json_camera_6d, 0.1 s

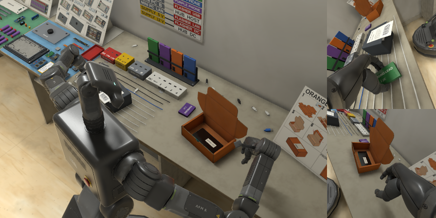R 324 192 1673, -21 65 73, 11 -73 68, 22, tips 15 21 124, 15 72 125, 6 44 74, -10 40 66, -21 39 60. L -364 -115 2172, 5 69 72, -95 -20 25, 44, tips 15 -11 124, 24 -70 125, 6 -70 125, -10 -41 58, -21 -40 53. Base. Camera 2299, -3 -68 -73
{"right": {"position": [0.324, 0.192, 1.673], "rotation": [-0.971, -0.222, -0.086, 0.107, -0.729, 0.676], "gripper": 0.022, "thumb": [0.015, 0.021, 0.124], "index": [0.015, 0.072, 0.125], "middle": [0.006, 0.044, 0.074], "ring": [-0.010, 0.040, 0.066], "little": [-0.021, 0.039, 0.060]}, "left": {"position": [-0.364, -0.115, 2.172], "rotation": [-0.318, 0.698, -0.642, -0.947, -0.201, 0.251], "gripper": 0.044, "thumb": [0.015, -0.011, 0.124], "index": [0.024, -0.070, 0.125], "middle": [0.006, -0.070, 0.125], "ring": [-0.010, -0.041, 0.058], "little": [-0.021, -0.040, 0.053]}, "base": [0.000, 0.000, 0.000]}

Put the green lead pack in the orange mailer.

{"right": {"position": [0.324, 0.192, 1.673], "rotation": [-0.971, -0.223, -0.087, 0.107, -0.730, 0.675], "gripper": 0.021, "thumb": [0.015, 0.021, 0.124], "index": [0.015, 0.072, 0.125], "middle": [0.006, 0.044, 0.075], "ring": [-0.010, 0.040, 0.065], "little": [-0.021, 0.039, 0.059]}, "left": {"position": [-0.365, -0.141, 2.145], "rotation": [-0.310, 0.704, -0.639, -0.949, -0.188, 0.252], "gripper": 0.029, "thumb": [0.017, -0.036, 0.120], "index": [0.023, -0.059, 0.123], "middle": [0.006, -0.060, 0.122], "ring": [-0.010, -0.041, 0.057], "little": [-0.021, -0.041, 0.051]}, "base": [0.000, 0.000, 0.000]}
